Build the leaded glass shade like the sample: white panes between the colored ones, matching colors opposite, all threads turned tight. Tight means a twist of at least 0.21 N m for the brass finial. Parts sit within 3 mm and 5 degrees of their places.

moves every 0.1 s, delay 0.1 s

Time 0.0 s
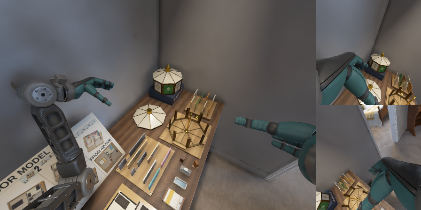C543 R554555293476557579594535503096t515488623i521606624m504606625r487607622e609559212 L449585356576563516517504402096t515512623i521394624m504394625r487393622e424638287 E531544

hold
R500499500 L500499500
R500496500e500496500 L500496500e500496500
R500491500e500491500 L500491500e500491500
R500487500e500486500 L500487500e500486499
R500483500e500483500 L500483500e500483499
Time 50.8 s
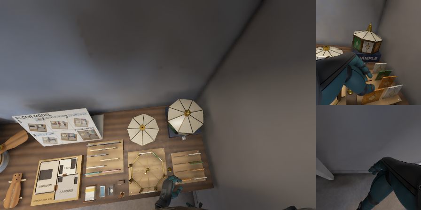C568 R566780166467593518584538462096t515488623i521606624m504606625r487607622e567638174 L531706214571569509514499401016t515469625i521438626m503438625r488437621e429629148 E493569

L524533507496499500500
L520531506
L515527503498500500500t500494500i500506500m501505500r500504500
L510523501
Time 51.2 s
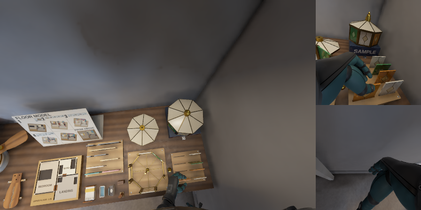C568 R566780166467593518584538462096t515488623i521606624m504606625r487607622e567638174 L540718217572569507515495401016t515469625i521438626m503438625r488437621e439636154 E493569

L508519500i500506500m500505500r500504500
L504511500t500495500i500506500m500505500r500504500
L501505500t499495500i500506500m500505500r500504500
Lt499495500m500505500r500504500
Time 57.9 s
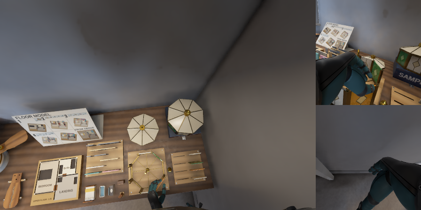C568 R566780166467593518584538462096t515488623i521606624m504606625r487607622e567638173 L506710214538568563574518435017t515469624i521437626m503437625r488437622e440630146 E493569

L529486529498514497500
L535495535498518497500
L536497535497519497500
L535497535496519497500
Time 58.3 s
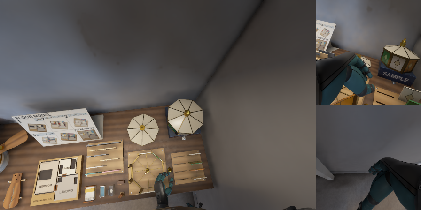C568 R566780166467593518584538462096t515488623i521606624m504606625r487607622e567638174 L519705225553568551560512421017t515469624i521437626m503437625r488437622e437630148 E493569

L536497536496518497500
L536498536496518497500e514514518
L536498535496518497500
L535498535497518497500
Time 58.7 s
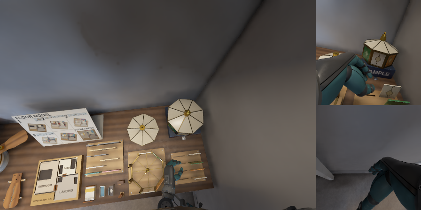C568 R566780166467593518584538462096t515488623i521606624m504606625r487607622e567638174 L534704238566568532538505408017t515469624i521437626m503437625r488437622e441635154 E493569

L535497534497518496500e510519536
L528498528498515497500e494523548
L519499521498511499500
L509502509498506500500
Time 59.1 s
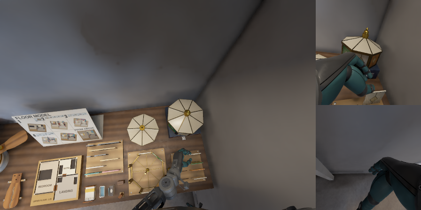C568 R566780167467593518584538462096t515488623i521606624m504606625r487607622e567638173 L547703251574566514517501401017t515469624i521437626m503437625r488437622e445643167 E493569

hold
hold
L500500499
L502502500
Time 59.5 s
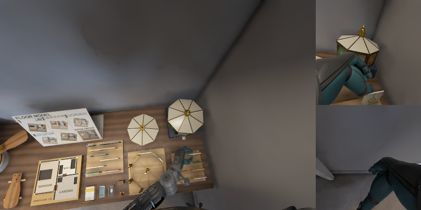C568 R566780166467593518584538462096t515488623i521606624m504606625r487607622e567638174 L548703252575566510514500401017t515469624i521437626m503437625r488437622e443645174 E493569

L508510501499500500500
L515520503498500500500
L522528505497499499500
L524533505497499499500e530502520
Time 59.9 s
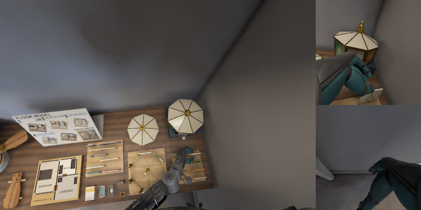C568 R566780166467593518584538462096t515488623i521606624m504606625r487607622e567638174 L553708253575566509513498401017t515469624i521437626m503437625r488437622e447646176 E493569

L521531503497500500500e522503526
L515527503498500500500t500496500i500506499m501504500r500505500e515504527
L511522500e510503524
L508519499t500496500i500506500m500504500r500505500e506502523
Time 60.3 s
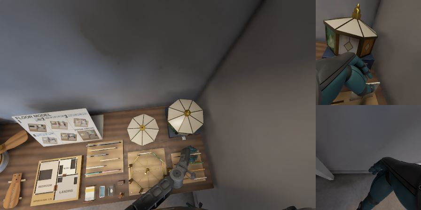C568 R566780166467593518584538462096t515488623i521606624m504606625r487607622e567638174 L560720254576565507514494401013t515468624i521440625m504439625r488439622e457646185 E493569

L504511500t500496500i500504500m500504500r500505500e503501515
Lt500496500i500504500m500504500r500505500
L500501499t500496500i500505500m500504500r500506500
Lt500496500i500505500m500505500
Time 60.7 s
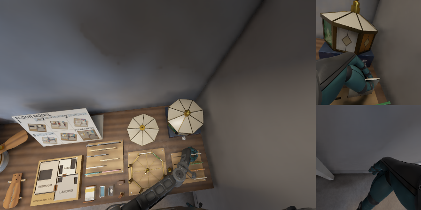C568 R566780166467593518584538462096t515488623i521606624m504606625r487607622e567638174 L562724254576565507514494401003t515463624i521446625m504444625r488445622e459647191 E493569

Lt500501500i500501500m500504500r500501500
Lt500493498i499504498m500501499r500502499
Lt502478491i498511495m500503497r500504498
Lt504466483i498518491m500507495r501505498
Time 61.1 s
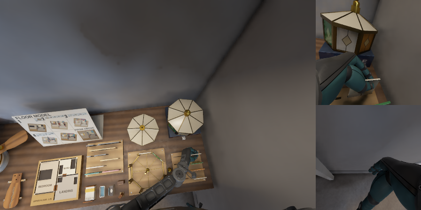C568 R566780166467593518584538462096t515488623i521606624m504606625r487607622e567638174 L562724254576565507514494401001t515463625i521448625m504447625r487447622e459647191 E493569

L499498501t505464480i498521489m501509495r501506497
L499488501t505465482e491502500
L500474500500500500500t505466482e481504503
L501459500501500501500e475504503
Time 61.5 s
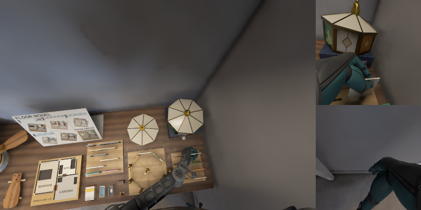C568 R566780166467593518584538462096t515488623i521606624m504606625r487607622e567638174 L562721254576565507514494401000t516461624i522448625m505447624r487448622e458647191 E493569

L501448499502500501500e476502498
L500442498503501500500
L498444498504503500500
L490456496504509499500
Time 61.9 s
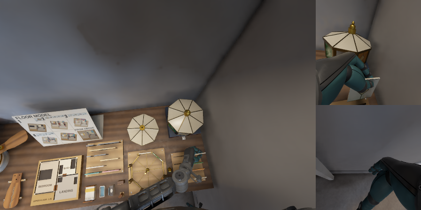C568 R566780166467593518584538462096t515488623i521606624m504606625r487607622e567638174 L562700254575566509514498401000t516461624i522448625m505448624r487448621e448649190 E493569

L483471494504515498500
L477487493503519498500
L477496493502520498500
L477500492502520498500
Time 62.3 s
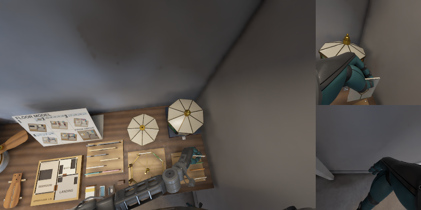C568 R566780166467593518584538462096t515488623i521606624m504606625r487607622e567638174 L555690251576564496493502400000t516461624i522448625m505448624r487449621e433649196 E493569

L477501492502520497500e459487545
L477501492502520497500t503466482i497522489m500507497e462481553
L477501493502520498500e467475559
L477501492502520498500e473471558
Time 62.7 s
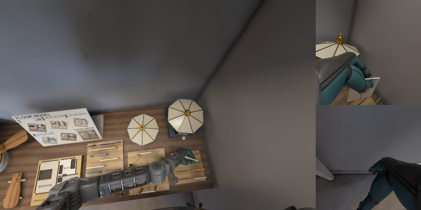C568 R566780166467593518584538462096t515488623i521606624m504606625r487607622e567638173 L546690246575562477465506406000t516460624i522447625m505448624r487449621e416644214 E493569

L477502492501520498500e479470553
L477502492501520498500e484470547
L478501492502520498500e489471540
L478501491502521498500
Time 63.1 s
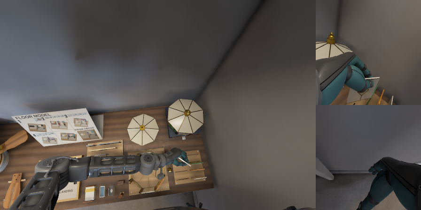C568 R566780166467593518584538462096t515488623i521606624m504606625r487607622e567638173 L536690242567561459441510420000t516460624i521447626m505448624r487449621e406632234 E493569

L479501491502521498500
L479501492502520498500
L479500491502520498500e495488510
L479500491502520498500e495493504
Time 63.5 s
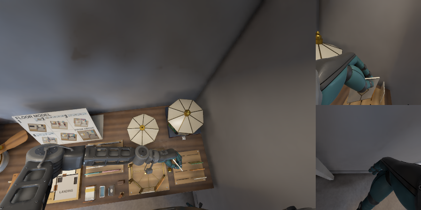C568 R566780166467593518584538462096t515488623i521606624m504606625r487607622e567638174 L527691238555561443422515440000t516460624i521447626m505448624r487449621e403623245 E493569

L479501490502520499500e497496502
L479501491502520499500i498524488e499495505
L479501491502520498500e501494508
L479500491502520498500
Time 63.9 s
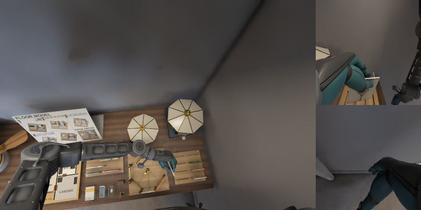C568 R566780166467593518584538462096t515488623i521606624m504606625r487607622e567638174 L518692233538562432408518464000t516460624i521447626m505448624r487449621e401621246 E493569

L480501490501520498500
L485506493501516499500
L490510495501510499500
L495508497501505499500
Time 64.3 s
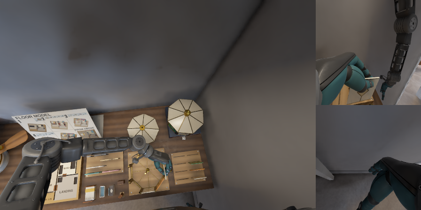C568 R566780166467593518584538462096t515488623i521606624m504606625r487607622e567638173 L510693230522563426403520488000t516460624i520447626m505448624r488450621e403619249 E493569

L498504499t502467482i498524487r501503499
hold
hold
L502505500499500503500
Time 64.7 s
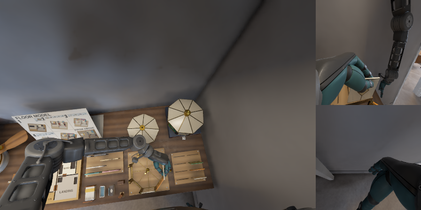C568 R566780166467593518584538462096t515488623i521606624m504606625r487607622e567638173 L509695229521563425403521491000t516460624i522448626m505448624r488449621e404620249 E493569

L503509501498500505500
L504510501498500504500
L502509500498500502500
L500508500
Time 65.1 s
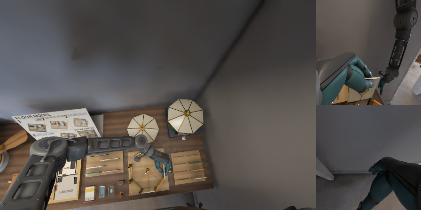C568 R566780166467593518584538462096t515488623i521606624m504606625r487607622e567638173 L510698229518562424402516490000t516460624i522448626m505448624r488449622e407621250 E493569

L500507500
hold
hold
L499505497
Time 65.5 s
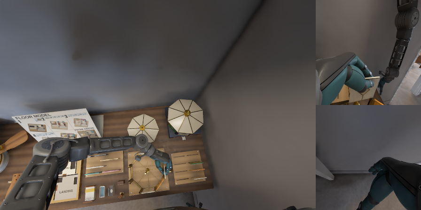C568 R566780166467593518584538462096t515488623i521606624m504606625r487607622e567638174 L510699230518561423402516490000t517460624i522447626m505447624r488448622e408622250 E493569

hold
hold
L499502497
L499499497
L499496497
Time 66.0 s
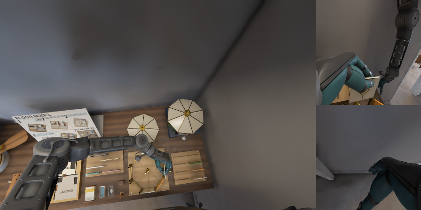C568 R566780166467593518584538462096t515488623i521606624m504606625r487607622e567638174 L510699230518561423402516490000t517460624i522447626m505447625r488448622e408622250 E493569

L499494498e497494504
L500495500
L500497501
hold
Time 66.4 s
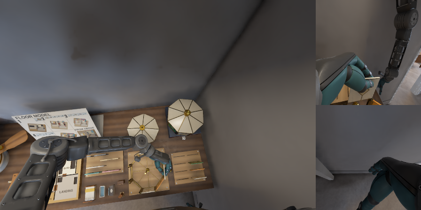C568 R566780166467593518584538462096t515488623i521606624m504606625r487607622e567638173 L510697229518562423402516490000t516460624i522447626m505447625r488448622e407620251 E493569

hold
L500501499502498501500
L500502499504496502500
L499503499504496502500
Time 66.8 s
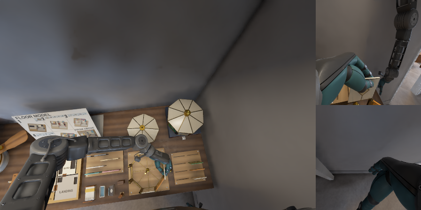C568 R566780166467593518584538462096t515488623i521606624m504606625r487607622e567638173 L510697229518562424402516490000t516460624i522447626m505447625r488448622e407620251 E493569

L499504500502497502500
L500506500
L501506500
L501504500
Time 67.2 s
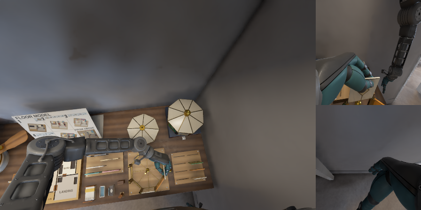C568 R566780166467593518584538462096t515488623i521606624m504606625r487607622e567638173 L510699229519566427402513486000t516460624i522447626m505447625r488448622e406619251 E493569

L500502500
hold
hold
L500511499t501467482m499507496r500505498
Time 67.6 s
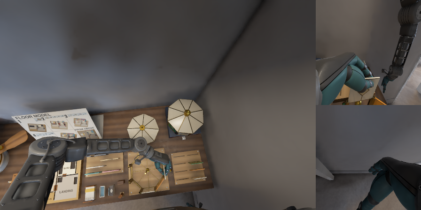C568 R566780166467593518584538462096t515488623i521606624m504606625r487607622e567638173 L510700229519565427402513486000t516460624i522447626m505448625r488449622e406620250 E493569

L500524500500500499500
L500532499
L501533500501500499500e517518490
L500533500
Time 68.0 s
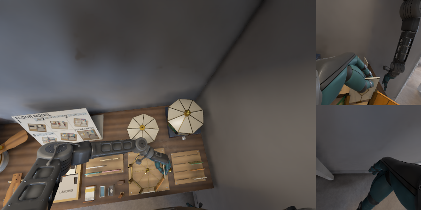C568 R566780166467593518584538462096t515488623i521606624m504606625r487607622e567638173 L510709229520565427402514486000t516460624i522447626m503448624r487449622e409625247 E493569

L501530500
L500523500
L500515500t500475488i497519491m501504498
L500507500t500491497i499506498m500502500r500501499
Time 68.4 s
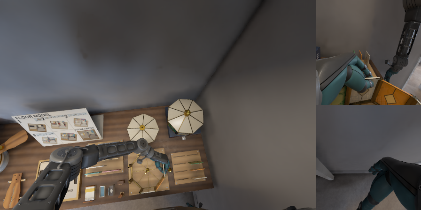C568 R566780166467593518584538462096t515488623i521606624m504606625r487607622e567638174 L510720229520566427402514486000t516460624i522447626m503448624r487449622e416631243 E493569

Lt500501500i500499500m500499500r500499500
L500501500t500503500i500497500m499497500r500496500
L500501500500500500500t499504500i500495500m500495500r500495500
Lt499508500i500489500m500491500r500491500
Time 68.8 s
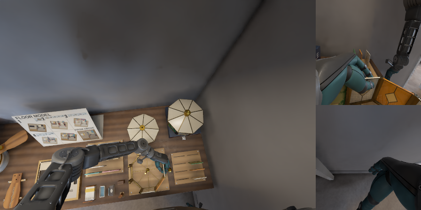C568 R566780166467593518584538462096t515488623i521606624m504606625r487607622e567638174 L510721229520566427402515486003t516463624i522445626m503446624r487447621e417632242 E493569

Li499492499r500491500
Lt499504500i499496499
Li499500500m501498501
Lt500499500
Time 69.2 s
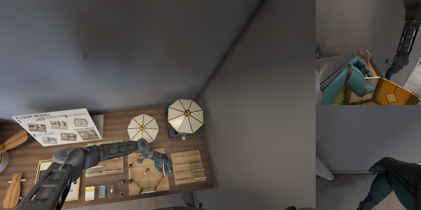C568 R566780166467593518584538462096t515488623i521606624m504606625r487607622e567638174 L510721229520566427402515486017t515470624i521437625m503437625r487437621e417633242 E493569

hold
hold
L500486500
L500472500e483485511
L502462501500497500500e477480513
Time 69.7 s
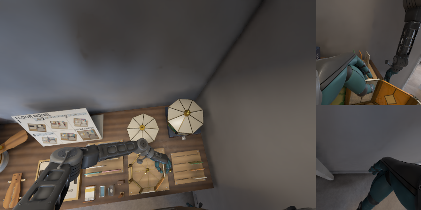C568 R566780166467593518584538462096t515488623i521606624m504606625r487607622e567638174 L510718229520566427402515486017t515469624i521437626m504437626r487437621e416632242 E493569

L506463502499493500500e478481509
L510475502498487500500
L514489503498483501500
L516498502498480501500
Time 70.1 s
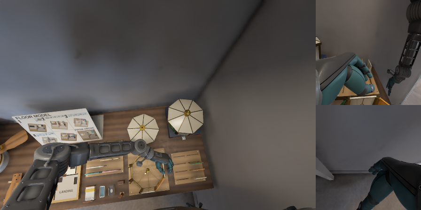C568 R566780166467593518584538462096t515488623i521606624m504606625r487607622e567638174 L513706230529565430405514473017t515469624i521437626m504437626r487437621e407625246 E493569

L517498503498479501500
L516499502498479501500
L516499503499480501500
L517499502499480501500
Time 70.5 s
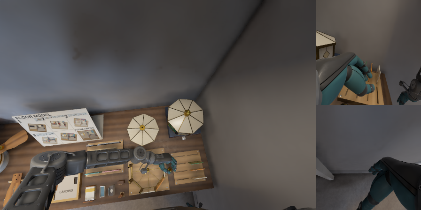C568 R566780166467593518584538462096t515488623i521606624m504606625r487607622e567638174 L521705232547564439416511447017t515469624i521437626m504437626r487437621e404628239 E493569

L517499503498480501500
L516499502498480501500
L516499502498480501500
L517499502499479501500
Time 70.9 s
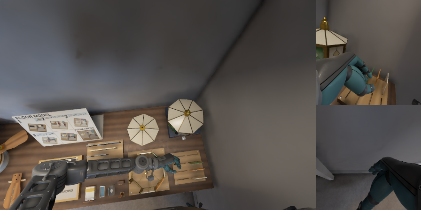C568 R566780166467593518584538462096t515488623i521606624m504606625r487607622e567638174 L528705233561563453434509426017t515469624i521437626m504437626r487437621e404632231 E493569

L518498502499479501500e508517468
L518498501498480501500e511517466
L517499502498480502500e515517464
L518499502499480502500e518516463
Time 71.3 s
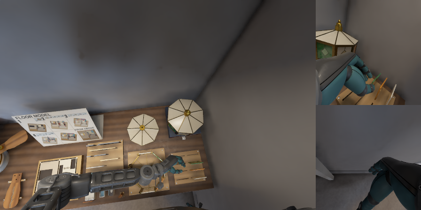C568 R566780166467593518584538462096t515488623i521606624m504606625r487607622e567638174 L535704235572563470457505410017t515469624i521437626m504437626r487437621e407639219 E493569

L518498501499480501500e522515464
L519498502499480501500
L518499502498479501500
L518499502498479501500
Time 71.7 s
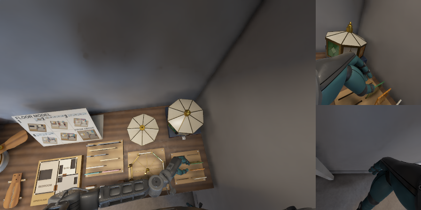C568 R566780166467593518584538462096t515488623i521606624m504606625r487607622e567638174 L543704237576564490484503401017t515469624i521437626m504437626r487437621e416645205 E493569

L518498501499480501500
L515498502499484501500
L512499501499488501500
hold
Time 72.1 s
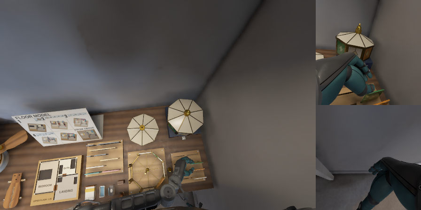C568 R566780166467593518584538462096t515488623i521606624m504606625r487607622e567638174 L549703238576565508510500400017t515469624i521437626m504437626r487437621e428648194 E493569

hold
hold
hold
L508510501501499500500
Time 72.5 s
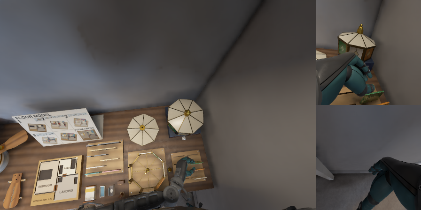C568 R566780166467593518584538462096t515488623i521606624m504606625r487607622e567638174 L550703238575565510513500401017t515469624i521437626m504437626r487437621e431648192 E493569

L516520503502499500500
L524529504503499501500
L525532504504500501500
L521531503
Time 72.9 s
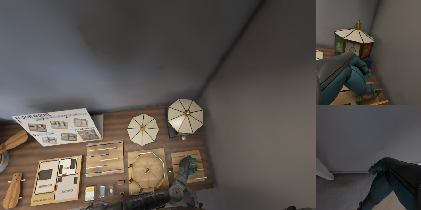C568 R566780166467593518584538462096t515488623i521606624m504606625r487607622e567638174 L557712240574566513514503401017t515469624i521437626m504437626r487437621e439649193 E493569

L516527503502500500500t500496501i500506500m500505500r500505500
L510522503
L508519502t500495500i500506500m500506500r500505500e520498510
L504512501t500494500i500506500m500506500r500505500e512498507
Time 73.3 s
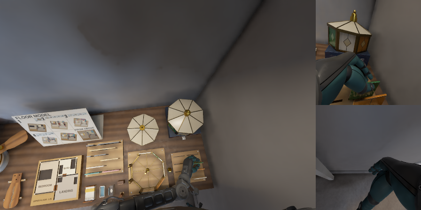C568 R566780166467593518584538462096t515488623i521606624m504606625r487607622e567638174 L563722241575565515514506401009t515466625i521442626m504441626r487441621e452649197 E493569

Lt500494500i500506500m500506500r500505500e505499503
Lt500495500i500506500m500506500r500505500
Lt500493498i500505498m500502499r500507500
Lt502478490i499512494m500505496
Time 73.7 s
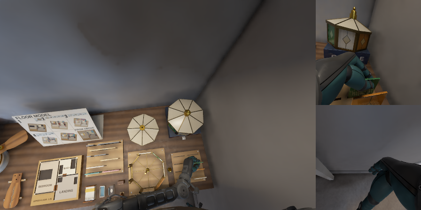C568 R566780166467593518584538462096t515488623i521606624m504606625r487607622e567638174 L564724241575565515514506401001t515463626i521446627m504447626r487447622e455648199 E493569

Lt504465481i498518490m500508494r501505498
Lt505462479i498520489m501509495r502507497
Li497522489m501510495r502508496
L500498499r502508497
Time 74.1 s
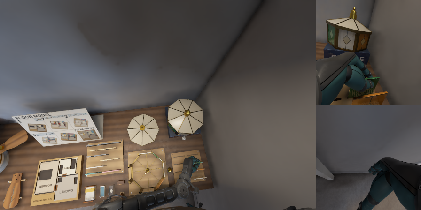C568 R566780166467593518584538462096t515488623i521606624m504606625r487607622e567638174 L564724241574565515514506401000t516460624i521447626m504447625r487448622e455648199 E493569

L500487498
L501473497499499500500
L501458498498500500500e478502487
L500448499497500500500e476502488
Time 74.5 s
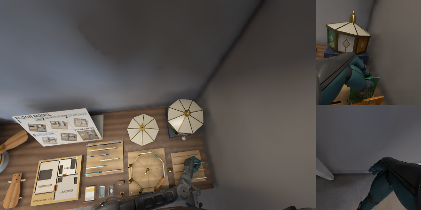C568 R566780166467593518584538462096t515488623i521606624m504606625r487607622e567638174 L564717240574566515515505401000t516460624i522447626m504448625r488450622e452649197 E493569

L496442499497501499500i497524488e474501490
L492444495498503499500
L477458487499507499500
L461475479501510499500
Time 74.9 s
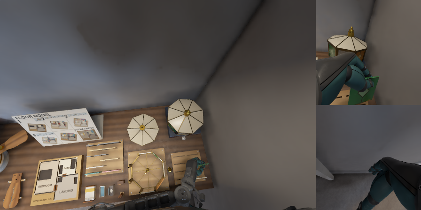C568 R566780166467593518584538462096t515488623i521606624m504606625r487607622e567638174 L562695239575565510512502401000t517460624i521446626m504449624r488451621e442649192 E493569

L450491473502513498500i498525487m500508496
L449498470503514498500
L449501471503514498500
L449502471503514498500
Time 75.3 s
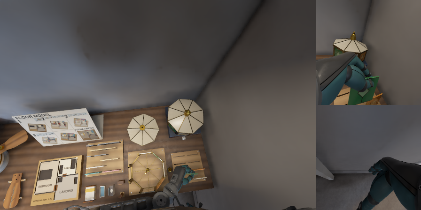C568 R566780166467593518584538462096t515488623i521606624m504606625r487607622e567638173 L542691227577564498494504400000t517460624i521446626m503449624r488452621e418645191 E493569

L447502474503514498500t502465480
L446502477502514498500
L445501480502514498500
L445501483503514498500e456462500
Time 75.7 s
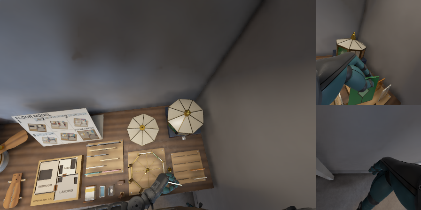C568 R566780166467593518584538462096t515488623i521606624m504606625r487607622e567638174 L521691216577563485475508404000t517460624i522446626m503449624r488452621e396634190 E493569

L445501486503514499500e460462514
L446502490502513499500e464463531
L445502493502513499500e468462540
L443501493502513498500e473460540
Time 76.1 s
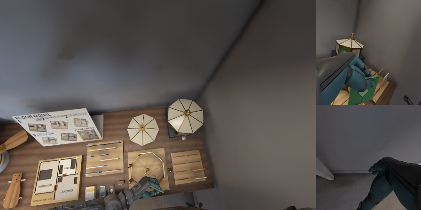C568 R566780166467593518584538462096t515488623i521606624m504606625r487607622e567638174 L498692210574562474457513411000t517460624i522446626m503449624r488452621e379618195 E493569

L442501493502513498500e478460535
L444501493502513498500t501465481m502507497e483463526
L455505494502512498500e490476514
L469510495501509499500e496489507
